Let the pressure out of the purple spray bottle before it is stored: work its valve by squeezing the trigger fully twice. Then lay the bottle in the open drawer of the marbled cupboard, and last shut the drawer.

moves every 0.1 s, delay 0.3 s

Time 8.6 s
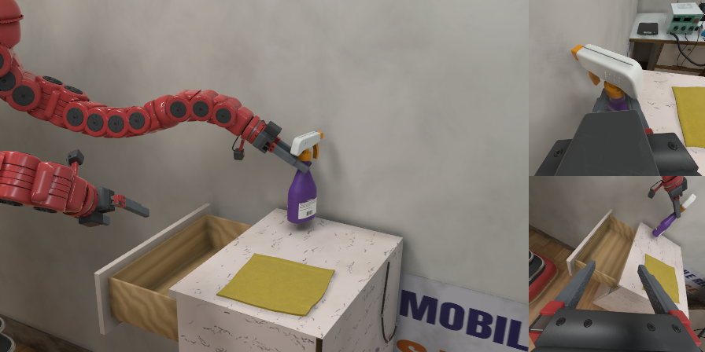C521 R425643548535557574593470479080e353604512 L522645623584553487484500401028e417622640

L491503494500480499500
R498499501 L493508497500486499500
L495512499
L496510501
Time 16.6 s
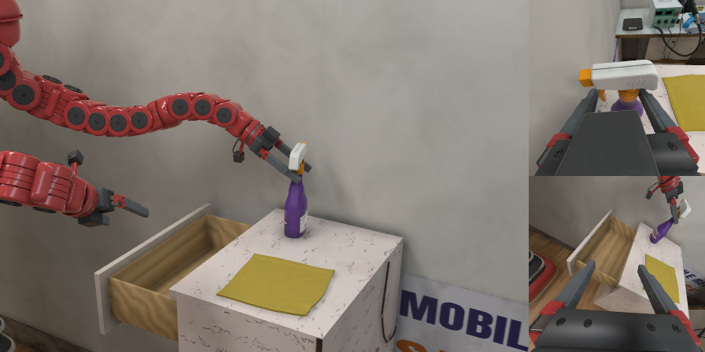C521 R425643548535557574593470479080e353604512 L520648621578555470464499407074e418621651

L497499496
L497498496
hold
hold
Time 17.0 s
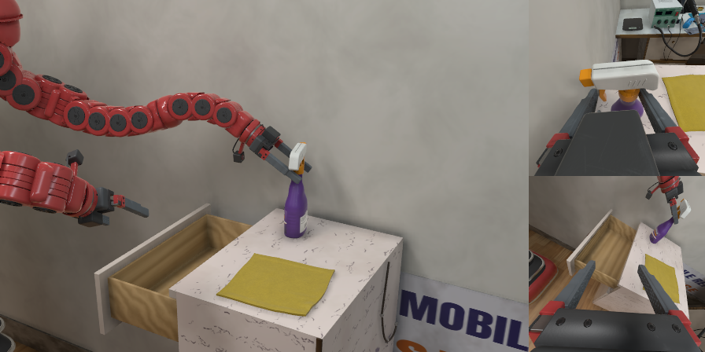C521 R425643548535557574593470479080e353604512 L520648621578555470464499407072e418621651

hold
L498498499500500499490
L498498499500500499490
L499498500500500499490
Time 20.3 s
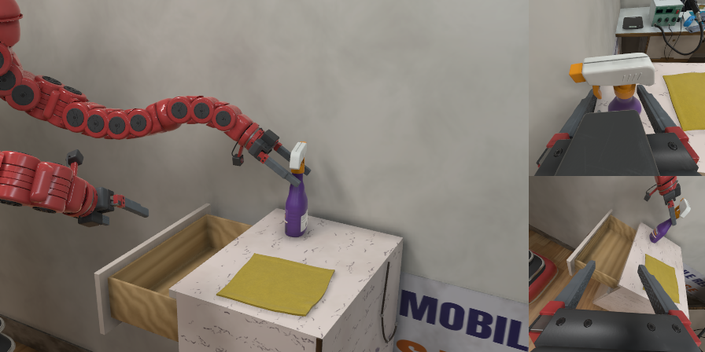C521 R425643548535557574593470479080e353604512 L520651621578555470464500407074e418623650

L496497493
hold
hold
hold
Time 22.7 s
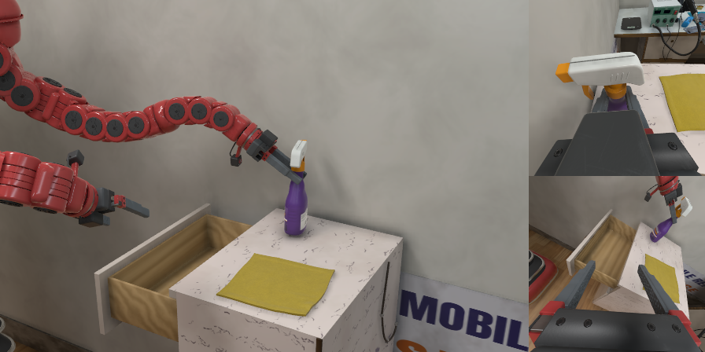C521 R425643548535557574593470479080e353604512 L519648618578555470464500407028e417623647

hold
L498497500
hold
hold
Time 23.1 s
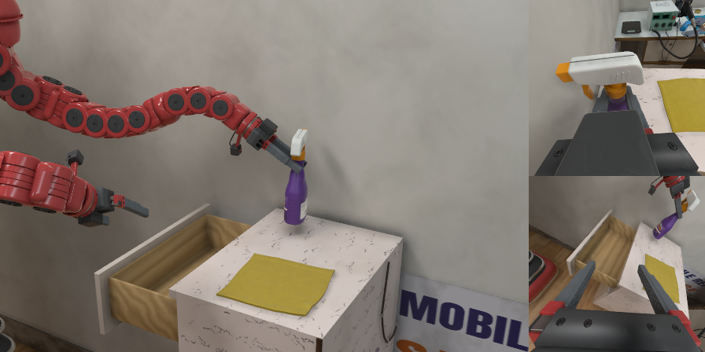C521 R425643548535557574593470479080e353604512 L519642618578555470464500407028e418619647

L496498500504500501500
L493498500509500502500
L489499499515501503500
L485499498520502503500
L484498498523503503500e499486477
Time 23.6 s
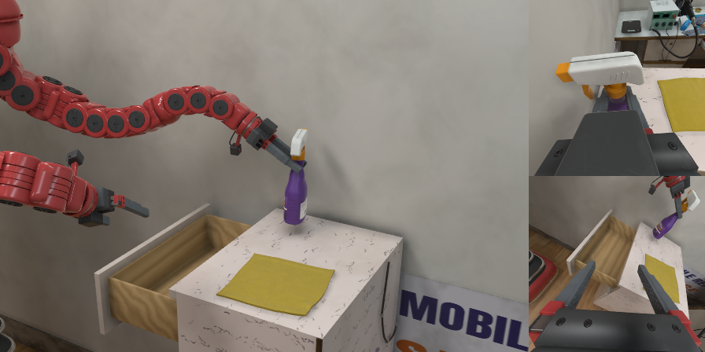C521 R425643548535557574593470479080e353604512 L518642618578556471464501407028e418619647

L481498497525504504500e496486474
L480497498526505503500e496486475
L478497497526506503500e495489473
L477497498526508503500
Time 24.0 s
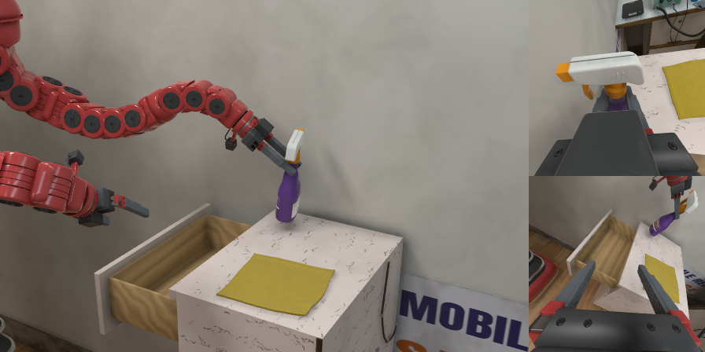C521 R425643548535557574593470480080e353604512 L514643617575564482462519409028e417617641

L475498497525510503500
L472500498525511502500
L471502498524512502500
L468505498524514502500
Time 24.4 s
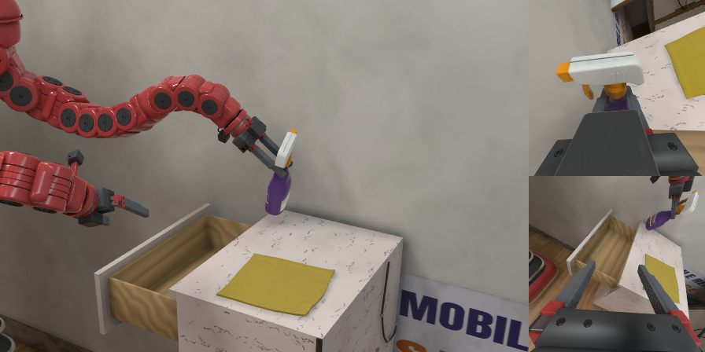C521 R425643548535557574593470479080e353604512 L507643616571570496454543422028e414614631

L466507499523515502500
L464510497523516502500
L461516498522517502500
L460519499522517503500
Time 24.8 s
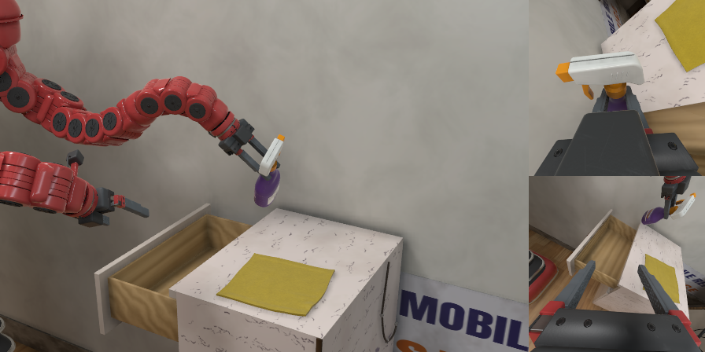C521 R425643548535557574593470480080e353604512 L500645616570572504445557439028e409616625

L458526499521518504500
L458530500521517505500
L457535500521517507500
L458537501521517508500
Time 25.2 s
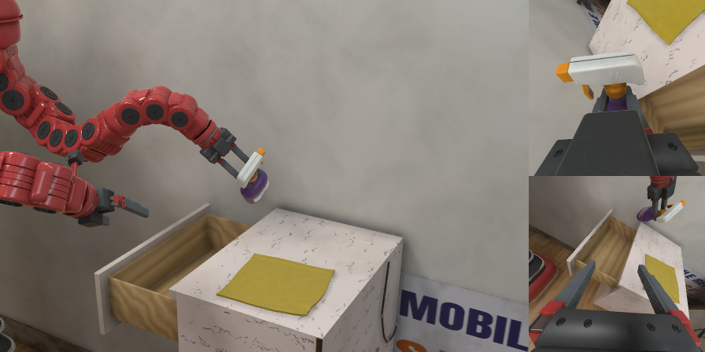C521 R425643548535557574593470480080e353604512 L488650615569572507434566464028e398622617

Re503499500 L460540501521517509500e473527485
L463541502521517510500e477527488
L465542503521516510500e479526492
L468541503521516511500e484523494
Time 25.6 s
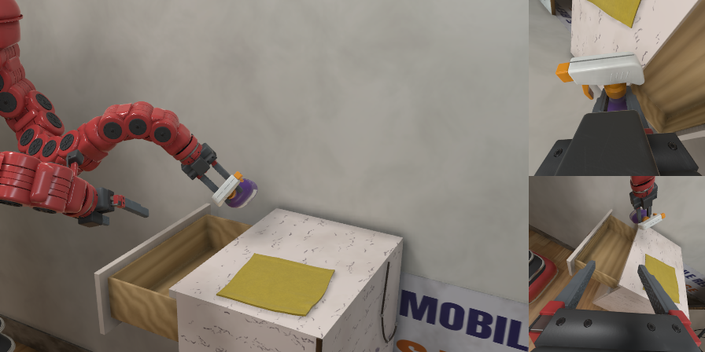C521 R425643548535557574593470480080e353604512 L476661614565575510425566491028e386628610

L470540503521515512500e488521495
L473540503520514512500e492520497
L477539504521514512500
L480537505520514512500
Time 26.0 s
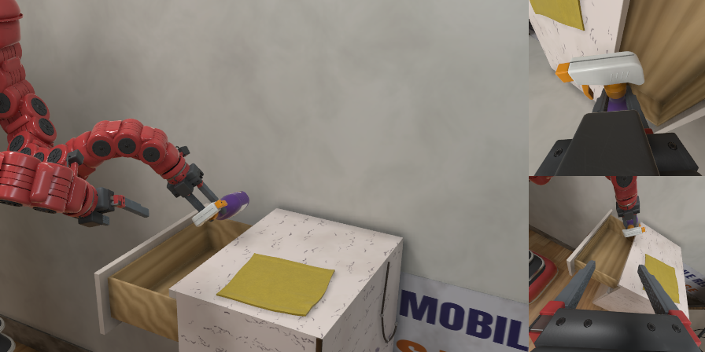C521 R425643548535557574593470480080e353604512 L465677615558580516419554521028e378638607

L482535505520514513500
L485533506520513512500
L487532506521513512500
L489531506521513512500
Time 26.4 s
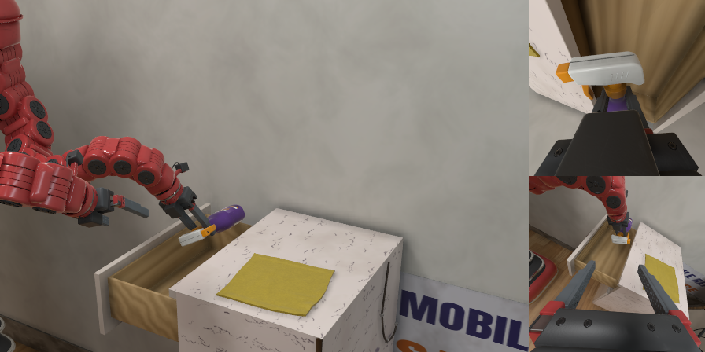C521 R425643548535557574593470479080e353604512 L459688616551583524417539541028e376642606

L491530506520512512500
L493535505518511511500
L495540506514508508500
L495541504509505505500
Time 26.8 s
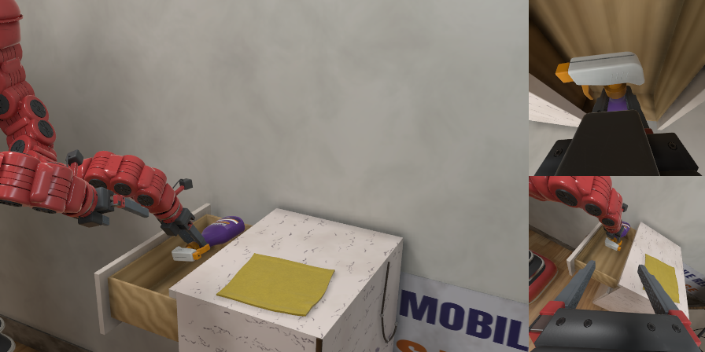C521 R425643548535557574593470479080e353604512 L455700617542583537421513560028e378648606

L496537502
L498528501
L498521500
L499512500500500499500
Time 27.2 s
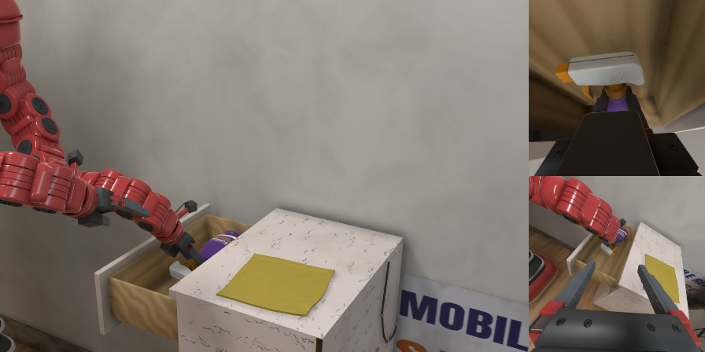C521 R425643548535557574593470479080e353604512 L454712619539581544425500566028e381651607

hold
hold
hold
L499497501
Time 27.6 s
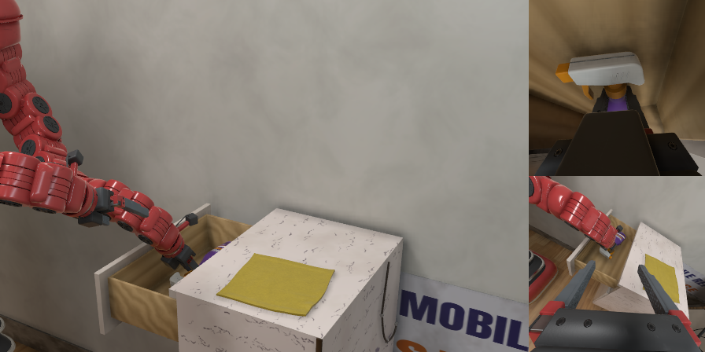C521 R425643548535557574593470479080e353604512 L454719619538581544425499566028e383654609

hold
L499498501501500499516
hold
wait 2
L499498500
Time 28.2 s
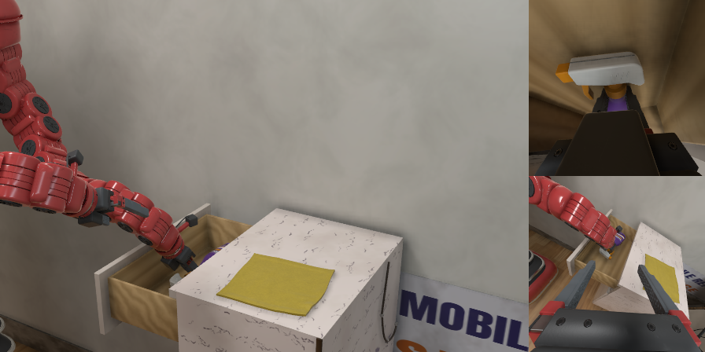C521 R425643548535557574593470479080e353604512 L454720619538581544425499566029e383654609

L498489499
L497477497
L494462496
L492450497500499498500
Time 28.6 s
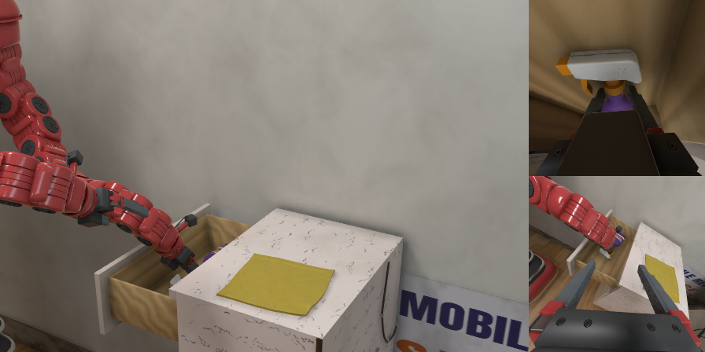C521 R425643548535557574593470479080e353604512 L454719619539581545425499566044e383654609

L490440504499498496500
L487436513498497493500
L482435521497498492500e467484488
L475438526497500492460e461483489
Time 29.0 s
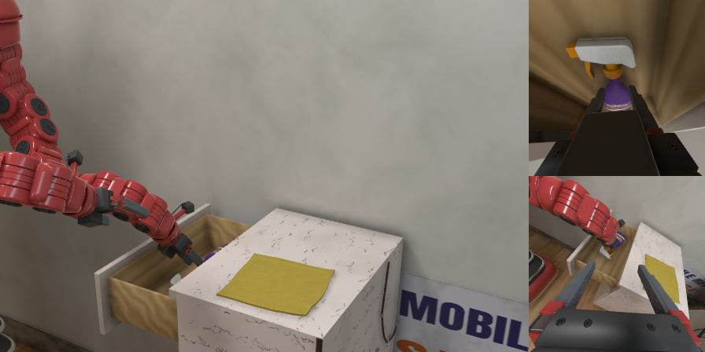C521 R425643548535557574593470479080e353604512 L452708618540580544425500566044e379652606

L465444529498501492460
L455455532500500493460
L446470532501498492500
L442486529501496491500
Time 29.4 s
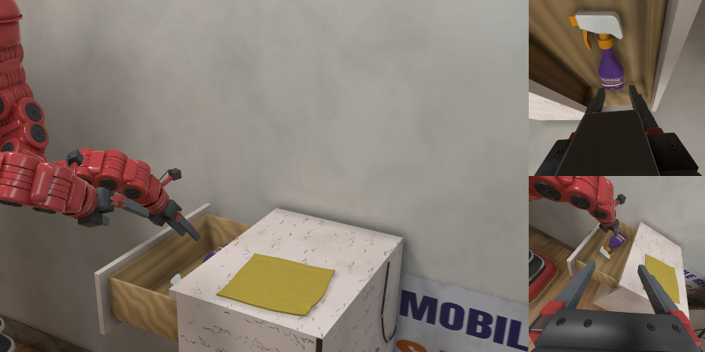C521 R425643548535557574593470480080e353604512 L447688623547579540426510566044e369647602

L445511520497500491500
L452531511493505493471
L464546503490510496500e442518528
L474549498489513498500e458522532
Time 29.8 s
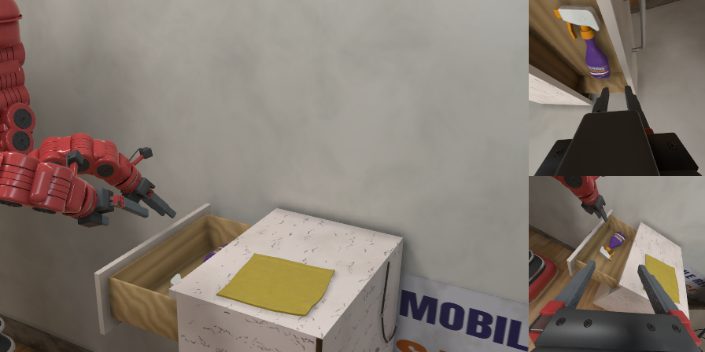C521 R425643548535557574593470480080e353604512 L432679631554575539427518565022e351645601

L484542495491512499500e473525531
R500499501 L490531495493510500500e483520524
L493519496
hold
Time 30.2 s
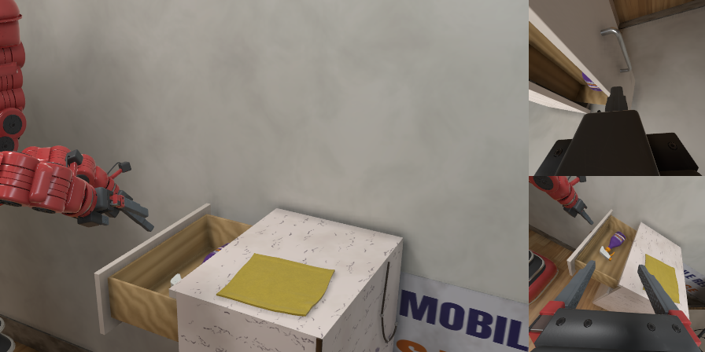C521 R425643548535557574593470480080e353604512 L421693632560576525435529570000e332650608

L498503500499502500500
L499500501499501500500
hold
L499499501
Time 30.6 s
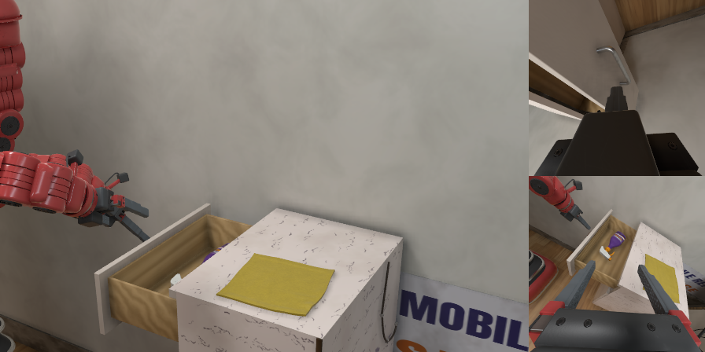C521 R425643548535557574593470480080e353604512 L419699630562577518440532573000e328655614

L500500500
L507500496
L515501492
L522501487
L527501485
